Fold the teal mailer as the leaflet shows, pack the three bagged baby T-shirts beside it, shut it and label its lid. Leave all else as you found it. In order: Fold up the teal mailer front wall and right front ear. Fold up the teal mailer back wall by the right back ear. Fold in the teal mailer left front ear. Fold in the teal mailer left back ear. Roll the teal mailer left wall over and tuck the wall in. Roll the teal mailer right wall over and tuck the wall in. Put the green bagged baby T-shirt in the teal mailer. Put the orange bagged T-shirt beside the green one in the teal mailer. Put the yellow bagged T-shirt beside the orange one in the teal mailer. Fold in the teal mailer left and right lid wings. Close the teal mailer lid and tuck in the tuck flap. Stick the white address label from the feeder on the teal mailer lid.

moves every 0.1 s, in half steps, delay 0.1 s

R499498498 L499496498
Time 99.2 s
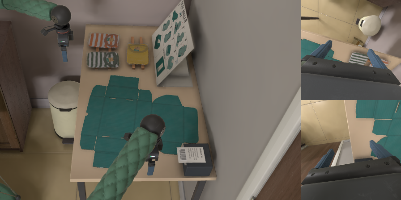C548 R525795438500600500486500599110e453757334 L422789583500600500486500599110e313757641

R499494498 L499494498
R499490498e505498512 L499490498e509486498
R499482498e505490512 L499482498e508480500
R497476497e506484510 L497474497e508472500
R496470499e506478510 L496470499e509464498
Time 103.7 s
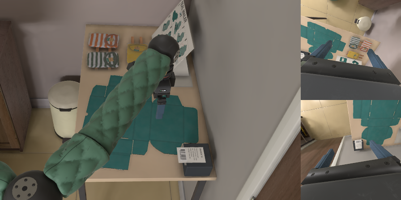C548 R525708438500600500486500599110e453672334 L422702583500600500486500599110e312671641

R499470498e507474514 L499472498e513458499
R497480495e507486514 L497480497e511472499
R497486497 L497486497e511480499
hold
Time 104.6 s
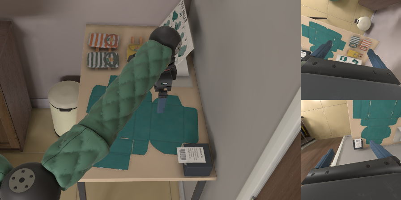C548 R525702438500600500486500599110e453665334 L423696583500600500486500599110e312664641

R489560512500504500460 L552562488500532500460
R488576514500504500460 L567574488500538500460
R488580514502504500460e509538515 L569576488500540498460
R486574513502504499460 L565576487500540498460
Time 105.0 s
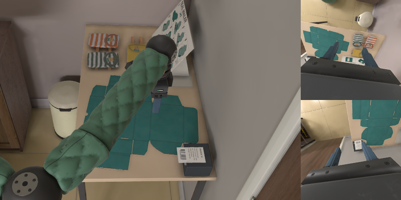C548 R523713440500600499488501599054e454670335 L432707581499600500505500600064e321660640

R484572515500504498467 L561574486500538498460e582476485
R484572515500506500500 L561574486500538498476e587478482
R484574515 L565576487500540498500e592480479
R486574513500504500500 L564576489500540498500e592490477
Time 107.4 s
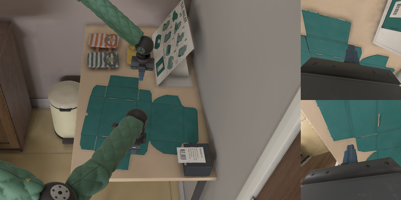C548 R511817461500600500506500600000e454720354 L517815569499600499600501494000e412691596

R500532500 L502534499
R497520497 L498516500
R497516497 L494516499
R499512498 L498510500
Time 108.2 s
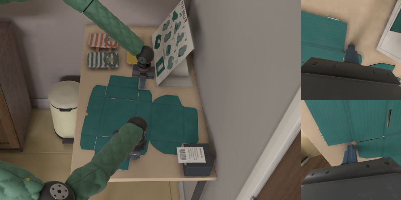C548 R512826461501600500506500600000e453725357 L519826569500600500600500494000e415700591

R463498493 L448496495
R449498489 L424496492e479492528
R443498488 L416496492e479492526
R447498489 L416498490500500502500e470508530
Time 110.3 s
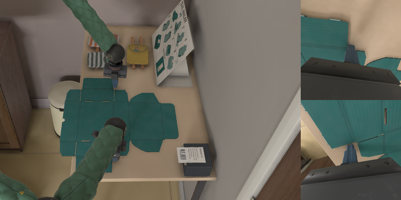C548 R492822457501600500506500600000e450724345 L485820564501600500600499494000e394691613

R467448494517498488500 L438456468501498463500e419516554
R450466494522498485500 L425474463499498454500e413526553
R444482494525498483500 L427482463499498452500
R438502493524496485500 L427494461499498454500
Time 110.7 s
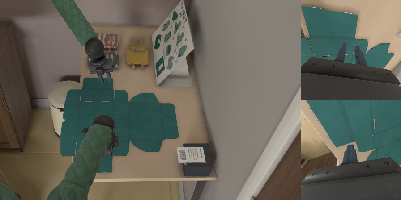C548 R482813456512598516503483599000e445722330 L470810557533594501594467496028e372689627

R444502494522496485500e466522453 L431496460498498456500
R440506491522498485500e464524454 L427498461500498457500
R440504493522498485500e460528453 L429494464500498457500
R438502493522496485500 L427492461499498454500
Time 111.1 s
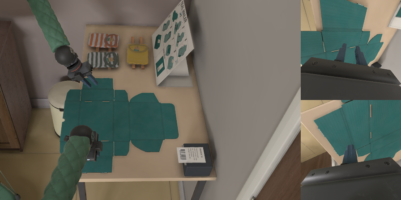C548 R470814455522592532498467595000e436727318 L455809549561579501579439497028e354700633

R436500492524496485500 L425492461499496452500
R436502492525498483500 L425494463501496453500
R436504492525498483500 L423496460502498451500e468558494
R436504492525496483500 L426498457502498451500e485564486
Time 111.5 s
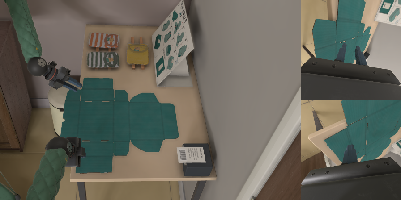C548 R456814453532582548491452587000e423735306 L439808541585553503553415499028e342712634

R436504492525496481500 L430506452500498451500e498576477
R434502492525498481500 L435518447500498451500e512590466
R432502493527496482500 L441530440500498451500e526604453
R434504494525496483500 L452538437501496455500e535610443
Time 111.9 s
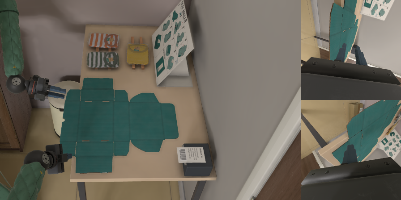C548 R442815452540566563482438576000e406746297 L425811530598519504519402501028e343730628

R435508494525498483500e415548471 L460546430501498463500e539608435
R441518496525498483500e419548478 L478554431502498476500e541596434
R453536499520498486500 L509556438501498488500e544578439
R472552503513498489500 L534544453e543552453
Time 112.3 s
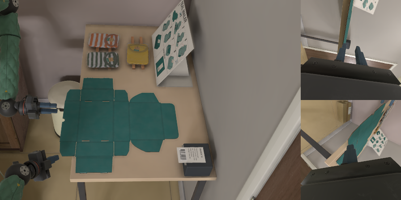C548 R430820452545550574473429565000e388756292 L421822516600499506499400500028e351750614

R492560508 L548522479e533520473
R508560516502500499500 L554504499e527498490
R522552528 L554498505e524492496
R530534536 L540498504500500502472e519494497
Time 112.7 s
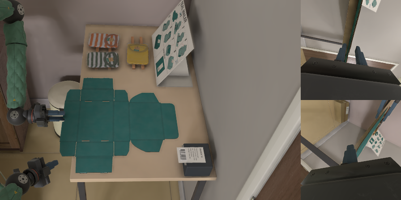C548 R431833455546546576471427562000e383766297 L432825514600499506499400500028e357753610

R538514545 L520496501
R534484537498500501500
R516444518495500503500
R502420507490500506500e575442498
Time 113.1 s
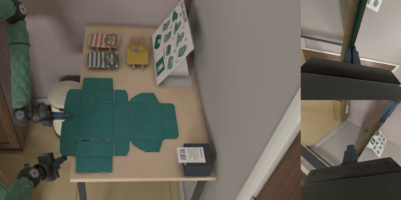C548 R438830463546548575472428564000e392766303 L435825514600500506500400500002e358752610

R497420514488500507500e581442507
R497434528488500507500e580456526
R496446540485500509500e582466543
R495462536485500509500e571474544
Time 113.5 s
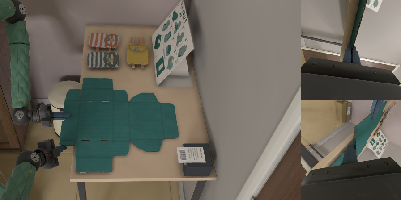C548 R437816468543558570476433570000e408756307 L435825514600500507500400501002e358752610

R495480519e539484526
Re512494509
hold
hold
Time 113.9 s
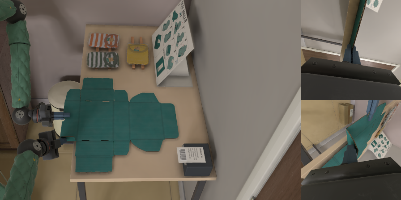C548 R437814471542561567477435573000e412754310 L435825514600500506500400501002e358752610

hold
hold
R500496500 L500500500
hold
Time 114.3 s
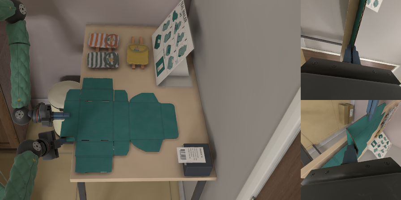C548 R437814470542561567477435573000e412754310 L435825514600500506500400501002e358752610

hold
hold
R497490522488500507500
R495486544476500515500
R496492559471500518500
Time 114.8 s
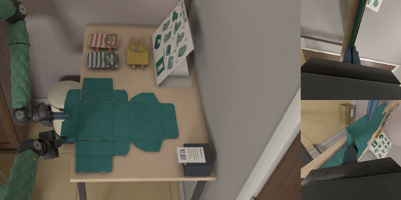C548 R437812474539566564480439576000e420752318 L435825514600500506500400501002e358752610

R494504558471500518500e578482600
R493516552473498518500e568484599
R493526546473498516500e557488594
R496534534473500516500
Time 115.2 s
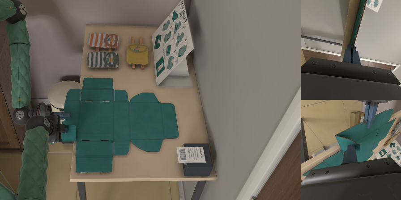C548 R436815485529583548486454588000e434750338 L435826514600500506500400501002e358752610

R497534522478500513500
R497530512485500509500
R497522505
R498510501
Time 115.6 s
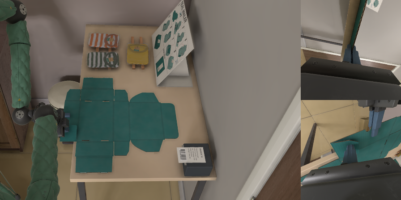C548 R436822490522591536490466593000e437750347 L435826514600500506500400500002e358752610

L499496498
hold
R498492500
R499454496e514478495
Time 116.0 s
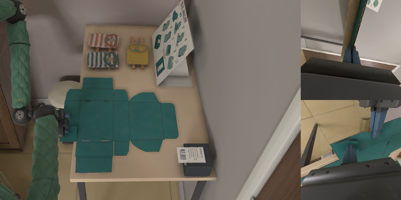C548 R436823490522591536490466593000e438750348 L435826514600500506500400500002e358752610

R500412490502500500500e522456485
R506394483505496505500e524442471
R514396477509492513540e519436455 L499494498
R534408471516488520540e513430439 L499482498496500501500
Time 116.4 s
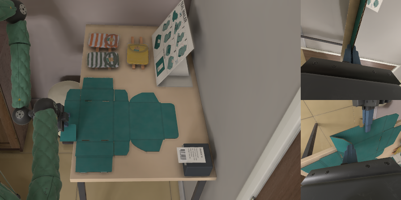C548 R437805488519590538489463592000e442739341 L435826514600500506500400500002e358752610

R554422464519484525540e503430429 L499466498491500504500
R572442458518482527540 L498458500488500505500
R581456454518482527540 L498458500486500505500
R585466455520484526530 L499460498487500503500
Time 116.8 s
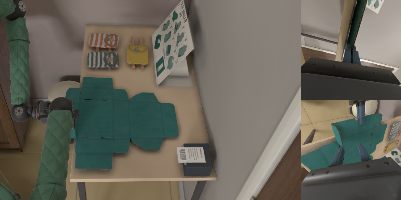C548 R447792481500587549487451586050e442728329 L435820514600504506504400506002e357749613

R588468454520484526500 L498462500489500503500
R588470454518484527500 L498474500493500502500
R585472455518484527500 L499488498
R587476456520484526500
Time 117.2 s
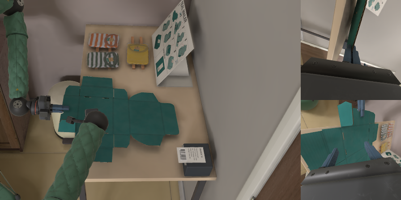C548 R469784471474576560488436576080e438725321 L435813514600508506507401514002e355745616

R586486459520482526500
R588506468519482525500
R585528480519484525500e524544580
R576550492519484525500
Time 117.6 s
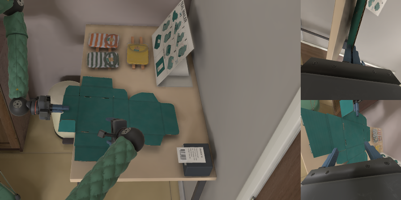C548 R487783463455561565492425565080e438731325 L435813514600508506507401514002e355745616

R567564502517484525500 L498498500498500500500
R558568508515484522500
R550568508513486522500 L498496500
R533546506511490515500
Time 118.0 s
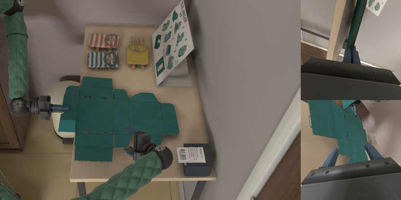C548 R505798463436540565501415553080e444743354 L435813514600508506507401515002e355746616

R511520505
hold
R495498497
hold
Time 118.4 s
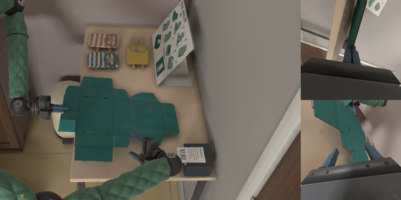C548 R508802463432534565504413550080e444745359 L435813514600508506507401515002e355746616

hold
hold
hold
R496498499
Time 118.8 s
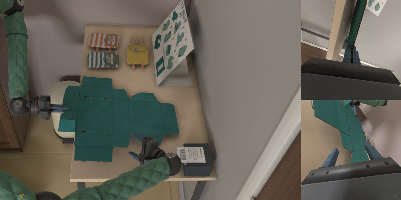C548 R508802464432534565504413550080e444745360 L435813514600507506507401515002e354746616

hold
hold
R496498499
R482506514
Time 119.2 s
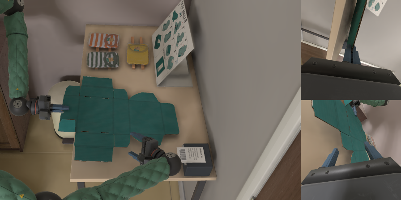C548 R507803464432535565504414550080e444745359 L435813514600508506507401515002e355746616

R466514529e500510525
R459516533500498500500
R461514532500498500460
R475508519500500500460
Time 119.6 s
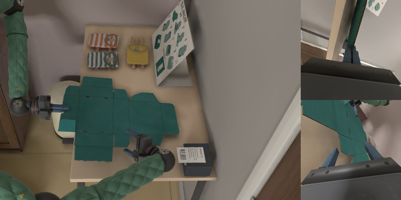C548 R500806471431535564503414550080e443748360 L435813514600508506507401515002e355745616

R493500504500500500460
R499498498500500500460
R498498500500500500460
R497496497500500500461
